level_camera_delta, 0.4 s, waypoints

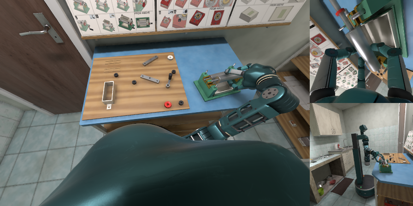R 360 408 375, -22 64 74, -74 38 -55, 34, tips 0 -21 150, 30 17 153, -18 10 149. Base. Camera 534, 0 88 47, 100 0 0

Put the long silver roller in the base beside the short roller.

R498506503500500500486t500507497i478487491m510495495 B500500500
